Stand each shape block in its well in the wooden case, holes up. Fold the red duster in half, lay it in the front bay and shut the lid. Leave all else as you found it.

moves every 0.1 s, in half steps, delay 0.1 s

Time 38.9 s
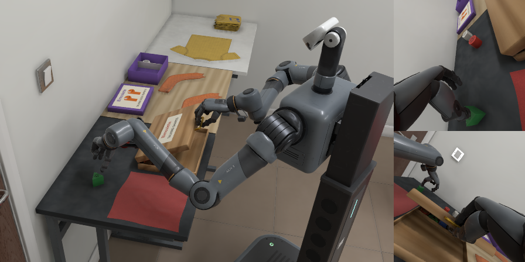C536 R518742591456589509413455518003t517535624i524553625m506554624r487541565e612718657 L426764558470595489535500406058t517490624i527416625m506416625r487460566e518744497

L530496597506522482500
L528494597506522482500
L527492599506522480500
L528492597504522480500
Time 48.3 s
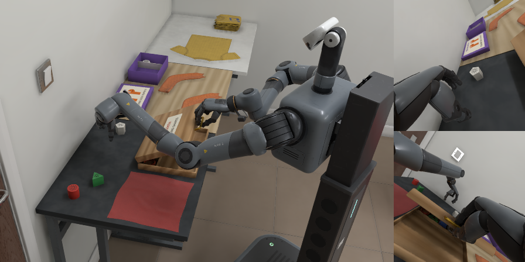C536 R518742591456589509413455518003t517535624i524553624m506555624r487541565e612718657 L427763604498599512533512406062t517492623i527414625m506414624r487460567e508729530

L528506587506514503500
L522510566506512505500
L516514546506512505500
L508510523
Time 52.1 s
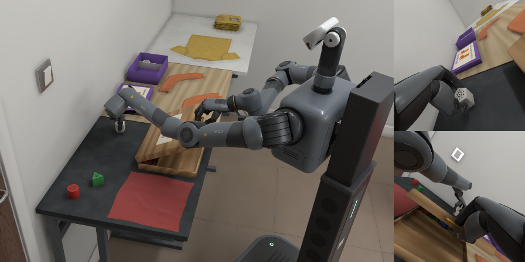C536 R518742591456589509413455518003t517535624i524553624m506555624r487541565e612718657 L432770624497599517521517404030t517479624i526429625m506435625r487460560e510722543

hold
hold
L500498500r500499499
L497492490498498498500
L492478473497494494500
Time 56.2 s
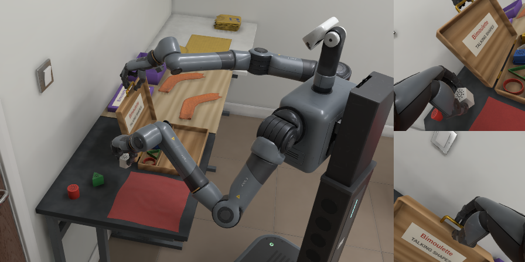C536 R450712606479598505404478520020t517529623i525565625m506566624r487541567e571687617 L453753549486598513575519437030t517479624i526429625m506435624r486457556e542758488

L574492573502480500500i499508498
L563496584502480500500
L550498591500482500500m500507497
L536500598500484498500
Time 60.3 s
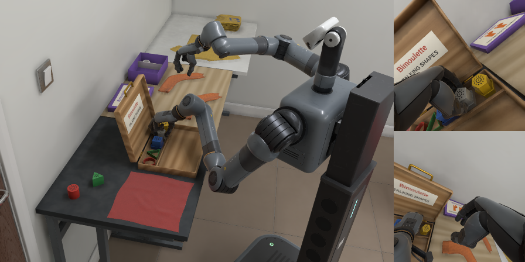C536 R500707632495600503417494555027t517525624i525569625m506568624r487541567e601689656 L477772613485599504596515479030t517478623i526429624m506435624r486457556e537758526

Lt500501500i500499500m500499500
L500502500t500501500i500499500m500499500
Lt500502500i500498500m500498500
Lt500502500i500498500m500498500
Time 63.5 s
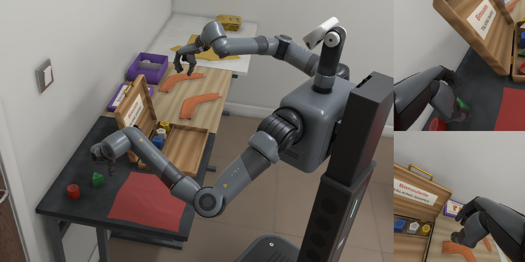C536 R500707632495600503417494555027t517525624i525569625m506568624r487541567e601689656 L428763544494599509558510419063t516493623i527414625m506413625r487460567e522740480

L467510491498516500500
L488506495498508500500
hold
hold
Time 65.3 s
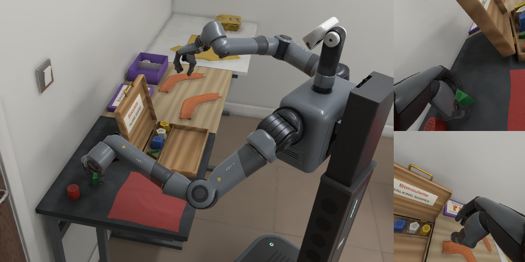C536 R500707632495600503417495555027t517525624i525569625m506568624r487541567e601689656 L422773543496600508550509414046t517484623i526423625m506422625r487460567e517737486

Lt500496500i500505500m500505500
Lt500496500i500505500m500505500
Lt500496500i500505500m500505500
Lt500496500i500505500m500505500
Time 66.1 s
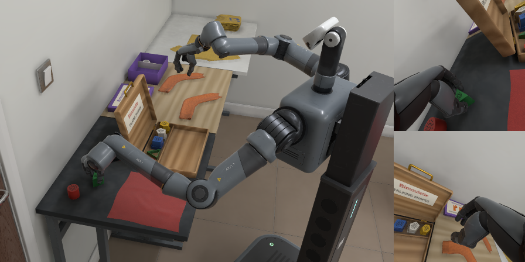C536 R500707632495600503417495555027t517525624i525569625m506568624r487541567e601689656 L422773543496600508550509414025t517476624i525434625m506435625r487460567e517737486

Lm500507500
Lm500507499
Lm500508499
Lm500508499
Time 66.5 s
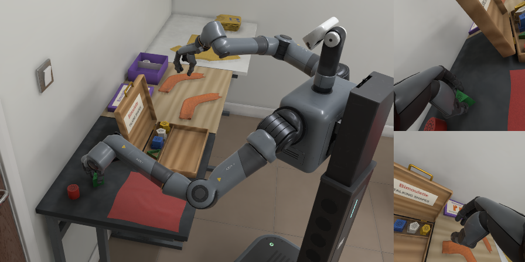C536 R500707632495600503417494555027t517525624i525569625m506568624r487541567e601689656 L422773543496600508550509414025t517479624i525435625m506439626r487460567e516737486

Lm500508499
Lt500493499i500503499m500503498
Lt501487498i500506499m500506496r500500498
Lt501481496i499508498m500508495r500500497
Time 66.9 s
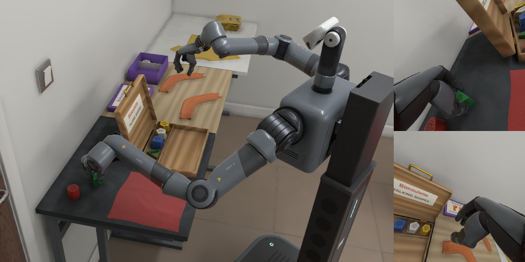C536 R500707632495600503417494555027t517525624i525569625m506568624r487541567e601689656 L422773543496600508550509414023t517478624i525436625m506443626r487459566e516737486

L500498500t501484497i499507498m500508496r500500497
L500486500t501487497i500505498m500507496r500500497
L500476500r500500497
L500480500r500500497
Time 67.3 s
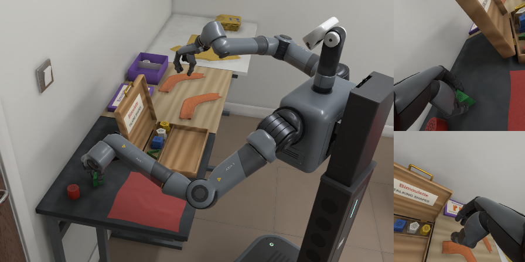C536 R500707632495600503417495555027t517525624i525569625m506568624r487541567e601689656 L422771543496600508551509414021t517477624i525436624m506443625r487459562e516736485

Lm500507497r500500497
hold
Lt500488498r500499497
L502498500500498500500
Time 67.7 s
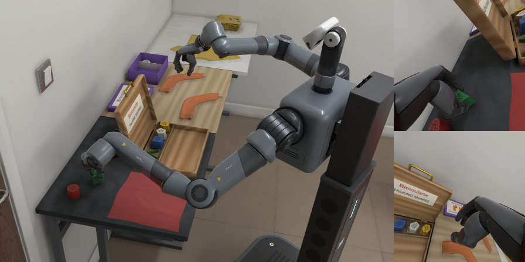C536 R500707632495600503417495555027t517525624i525569625m506568624r487541567e601689656 L422770543496600508550509414022t517477624i525436624m506443625r487459558e516736485

L514490505500490500500
L531480513502480502500r500499499
L563476520502474502500t500487497
L588478524502472500500t500485496i499507498m500508496
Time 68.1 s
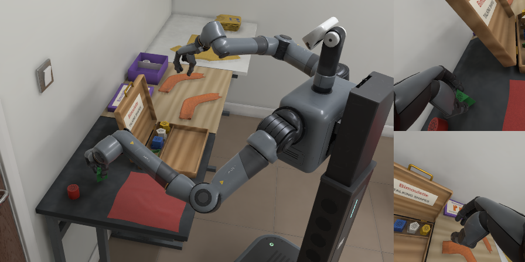C536 R500707632496600503417495555027t517525624i525569625m506568624r487541567e601689656 L427767544494600508559510420022t517477624i525436624m506443625r487458557e519738483

L602480523502472500500t501483496m500509496r500499500
L604482523502472500500t501483496i499508498
L604486525502472500500e565540490
L604488531500472500500
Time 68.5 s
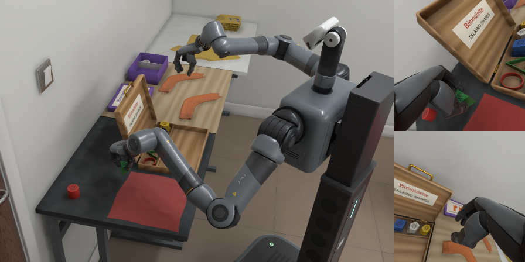C536 R500707632496600503417495555027t517525624i525569625m506568624r487541567e601688656 L452763550491599508577512437021t517477623i525436624m506442625r486457557e537749475

L594488549500470500500
L580492567500468498500
L556498587498470496500
L535504602497472494500
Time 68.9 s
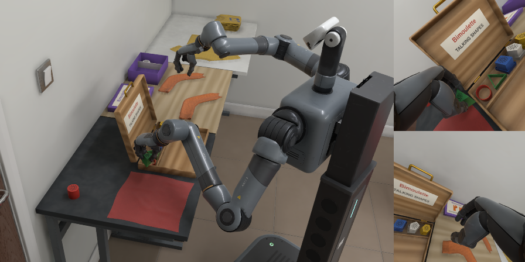C536 R500707632495600503417494555027t517525624i525569625m506568624r487541567e601688656 L469761564490599505589511457021t517477623i525436624m506442625r486457557e540755483

L517512602497474494500
L506516593497478494500
L502518568497482494500
L500518540498484496500
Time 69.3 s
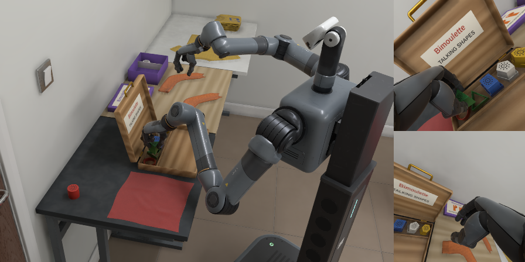C536 R500707632496600503417495555027t517525624i525569625m506568624r487541567e601688656 L472763582493600501596507471021t517477623i525436624m506442625r486457557e534757499

L500512518500490498500
Lt501486497i499507498m500508496
Lt501488498i500505499m500507497
hold
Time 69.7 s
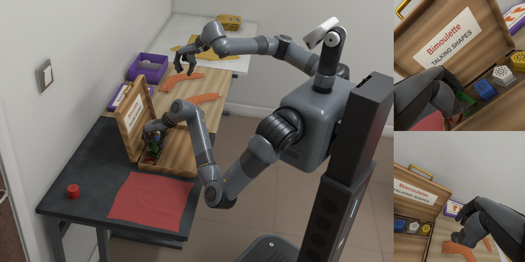C536 R500707632495600503417494555027t517525624i525569625m506568624r487541567e601688656 L472765586495600500597505477021t517477624i525436624m506442625r486457557e533757506

L500502500
L500508498500500502500
L500514496
L500516498
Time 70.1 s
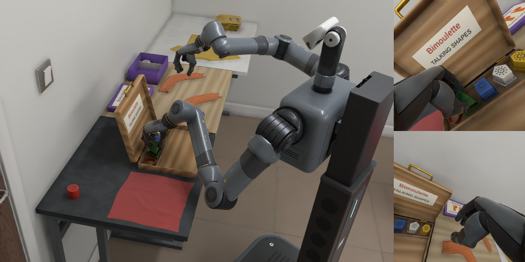C536 R500707632495600503417495555027t517525624i525569625m506568624r487541567e601688656 L472767585494600500597506477022t517477624i525436625m506442625r486457557e534757505

L500516500
L500516500
L500516500
L502514500
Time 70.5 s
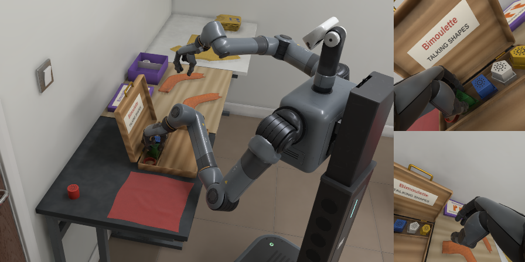C536 R500707632495600503417495555027t517525624i525569625m506568624r487541567e601688656 L472771585494600500597506477022t517477624i525436625m506442625r486457557e535758504

L502512500
L500508500
hold
Lt500486497i499507498
Lt500485496m500508496
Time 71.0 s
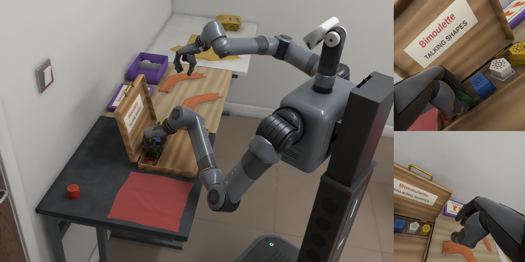C536 R500707632495600503417494555027t517525624i525569625m506568624r487541567e601688656 L472772585494600501597506477022t517477623i525436624m506442626r486457557e536758504

Lt500488497i500506498m500507497
Lt500496499i500502499m500502499
Lt500501500i500499500m500499500
Lt500501500i500498500m500499500
Lt500502500i500498500m500498500
Lt500502500i500497500m500497500
Lt500505500i501494500m500493499r500501501
Lt500508500i501489500m500483499r500501505
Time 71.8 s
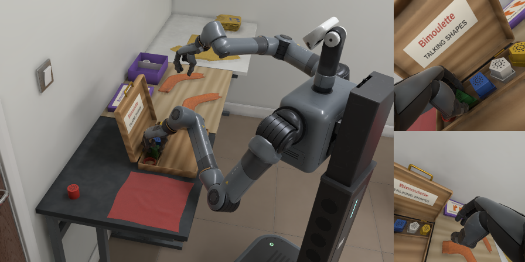C536 R500707632495600503417494555027t517525624i525569625m506568624r487541567e601689656 L472773585494600500597506477027t517480623i525433624m506440625r486457557e536758504

Lt500504500i501492500r500501505
Lt500499500i500497500m500492500r500501505
L500496500t500498500i500498500m500496500r500501505
L500480500r500501504
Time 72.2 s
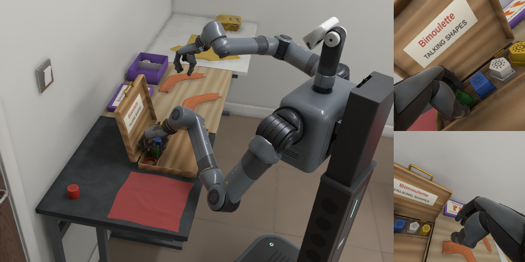C536 R500707632495600503417494555027t517525624i525569625m506568624r487541567e601688656 L472772585494600500597506477044t517485623i526424624m506424624r487458562e536758504

L500462496502498502500t500502500i500498500m500497500r500501503
L502458480502498504500t500507500i501493500m500493500
L504462458502498504500
L500470432502498504500e511498447
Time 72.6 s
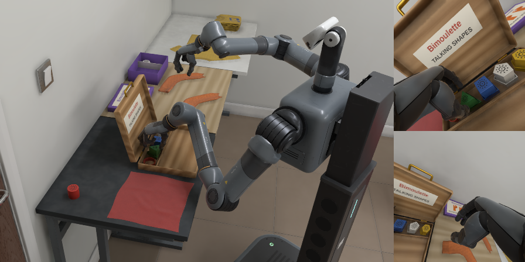C536 R500707632495600503417495555027t517525624i525569625m506568624r487541567e601688656 L472766584492600501597508478049t517486624i526421625m506420625r487460566e535758504

L494478411501498506500e518498429
L480484404502498504500e524496430
L466488407502498502500e522492438
L449492417
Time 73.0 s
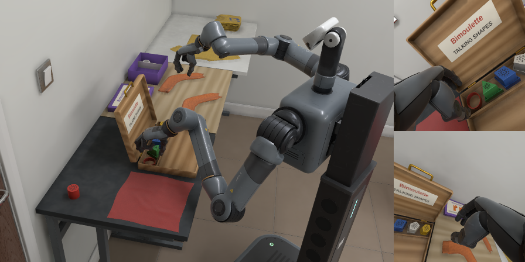C536 R500707632495600503417494555027t517525624i525569625m506568624r487541567e601689656 L469760563489599503597512480057t517490623i527416624m506416624r487460566e540757487

L432498426
L419502441
L410504452
L405504459498500500500
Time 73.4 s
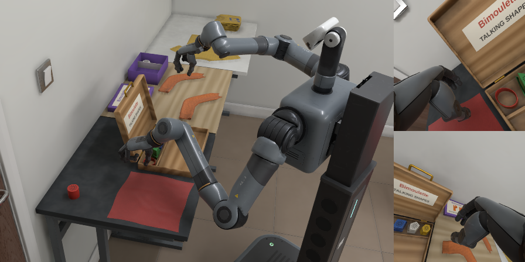C536 R500707632495600503417494555027t517525624i525569625m506568624r487541567e601689656 L453760548489599503597512480058t517490623i527416624m506416624r487460566e537754482

L403504463498502500500
L405504467
L405504465500500500500
L405504461500500500500
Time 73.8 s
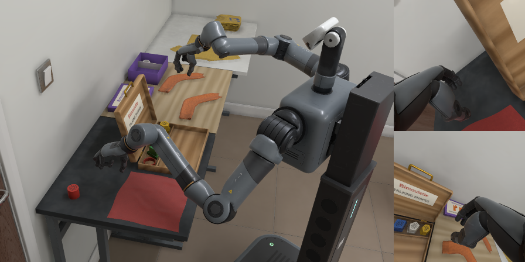C536 R500707632495600503417494555027t517525624i525569625m506568624r487541567e601689656 L435761541490599503597510479058t517490623i527416624m506416624r487460566e530749484

L407504460500502500500
L414506456
L422508453
L441512459498500500500
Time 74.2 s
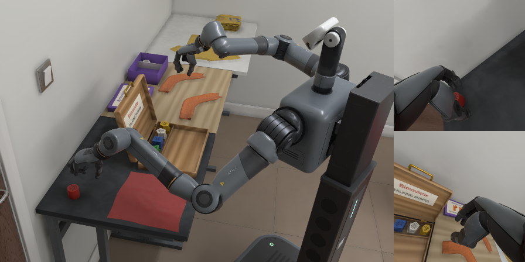C536 R500707632495600503417494555027t517525624i525569625m506568624r487541567e601689656 L412762531491600503597509478058t517490623i527416624m506416624r487460566e518740488

L460514470498502500500
L481510484
hold
hold
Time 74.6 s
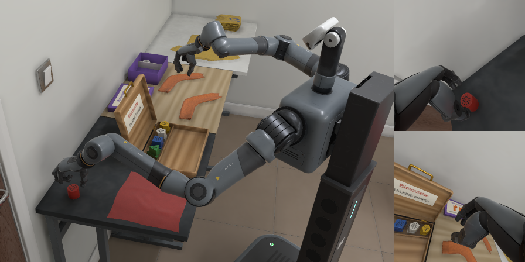C536 R500707632495600503417494555027t517525624i525569625m506568624r487541567e601689656 L405765525492600502597509477058t517490623i527416624m506416624r487460566e515738489

hold
hold
hold
L498518502
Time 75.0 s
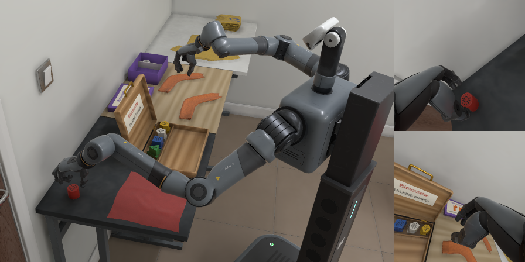C536 R500707632495600503417495555027t517525624i525569625m506568624r487541567e601689656 L405765525491600502597509477058t517490623i527416624m506416624r487460566e515738489

L498534502t500498500i500502500m500503500
L500540502t500494500m500502500
L500536500t500498500i500502500m500502500
L500522500
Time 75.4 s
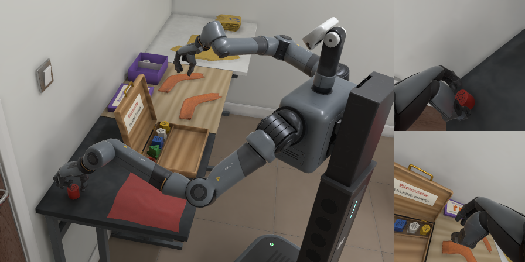C536 R500707632495600503417495555027t517525624i525569625m506568624r487541567e601689656 L405773525491600502597509477052t517487624i527418624m506418625r487460566e516740490

hold
hold
Lt500498500i500503500m500503500
Lt500495500i500505500m500505500
Lm500505500
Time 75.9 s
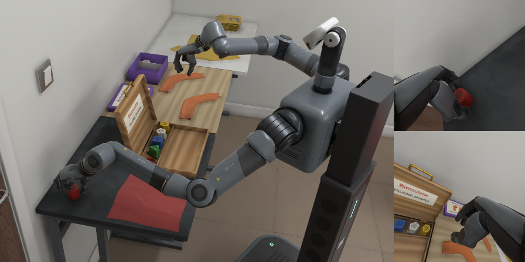C536 R500707632495600503417494555027t517525624i525569625m506568624r487541567e601689656 L405774525491600502597509477050t517487623i527420624m506420625r487460566e517740491

Lt500496500i500505500m500505500
Lt500496500i500505500m500505500
Li500505500m500505500
Lt500496500i500504500m500505500
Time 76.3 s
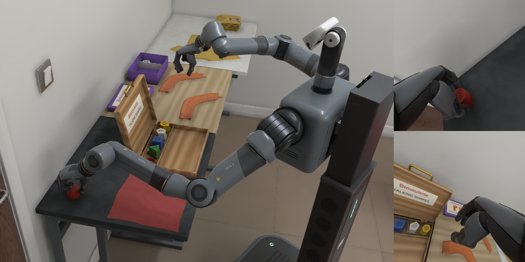C536 R500707632495600503417494555027t517525624i525569625m506568624r487541567e601689656 L405774525491600502597509477040t517482623i526426624m506426625r487460566e517740491

Lt500496500i500504500m500505500
Lt500501500i500504500m500499500
Lt500497499i500501500m500502499
Lt501490498i500503499m500505498r500500498
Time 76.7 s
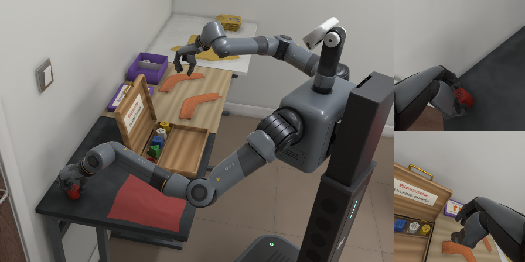C536 R500707632495600503417494555027t517525624i525569625m506568624r487541567e601689656 L405773525491600502597509477035t517481624i526430625m506429625r487460566e517740491

Lt501487498i500504499m500506498r500500497
L500498500r500500497
L500486500i500505499r500500497
L500474500m500506498r500500497
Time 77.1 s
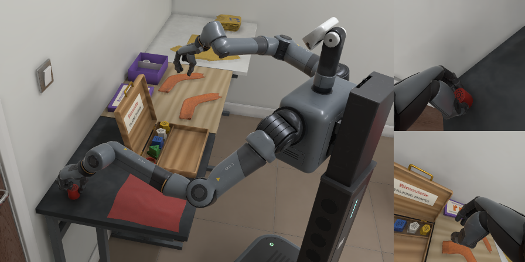C536 R500707632495600503417495555027t517525624i525569625m506568624r487541567e601689656 L405773525491600502597509477033t517479623i526430624m506430624r487460563e516740490

L500480500r500500497
Lt500488498r500500497
Li500506499
Lm500507499r500499498
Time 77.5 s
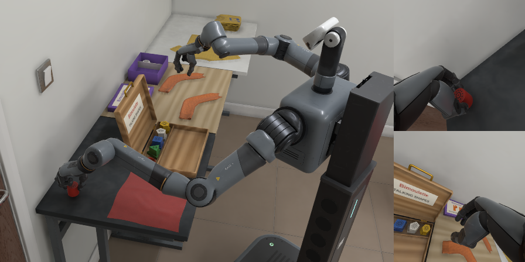C536 R500707632495600503417494555027t517525624i525569625m506568624r487541567e601689656 L405770525491600502597509477033t516479623i526430624m506430624r487460559e516739490

L504496502t501487498r500499498e501496494
L519488514m500507498e509504489
L538478527500498502500r500499499e519516486
R502500500 L559480539500498504500t502486497
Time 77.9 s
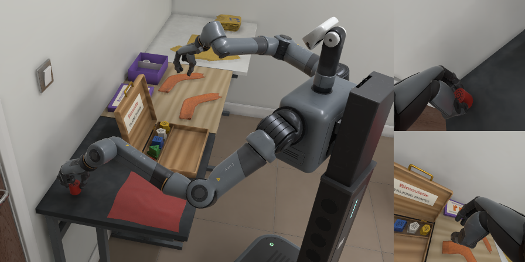C536 R500707632496600503417495555027t517525624i525569625m506568624r487541567e601689656 L409768528490600502597510478033t516479624i526430624m506430625r487459557e518740488

L574482547t502485497i500506499m500508498r500499499
L584488546502498502500t502484497i499507499r500499499
L590488544502498502500
L593490540500500502500m500508497
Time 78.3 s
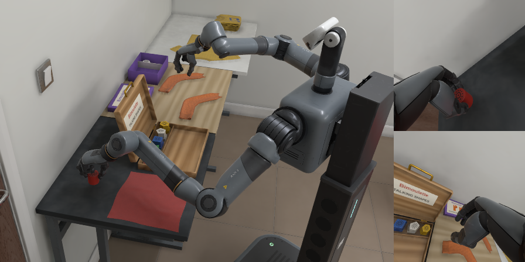C536 R500707632496600503417495555027t517525624i525569625m506568624r487541567e601689656 L426764538487599503597513479032t517479624i526430625m506430625r486457556e528748485

L593490538500500502500
L593490536
L593488536500500502500
L593488540500498502500
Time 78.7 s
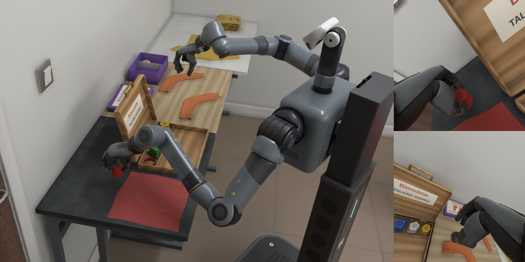C536 R500707632496600503417495555027t517525624i525569625m506568624r487541567e601689656 L444762545485599502597515479032t517479624i526430625m506430625r486457556e535753483

L590488548502498502500e528516502
L581490557
L572496567
L554504575498500496500
